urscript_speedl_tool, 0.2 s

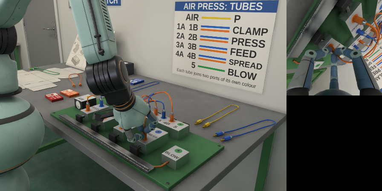R 1 340 644, 31 80 52, 41 -61 68, 7, tips 0 -16 147, 9 4 142, -8 4 142. Base. Camera 406, 0 34 94, 100 0 0

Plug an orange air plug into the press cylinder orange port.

speedl(in_tool([0.016, -0.006, 0.006, 0.00, 0.00, 0.00]), a=5)
rq_move(255)
set_thumb([0.000, 0.000, 0.000])
set_index([0.000, 0.000, 0.000])
set_middle([0.000, 0.000, 0.000])
set_base([0.000, 0.000, 0.00])
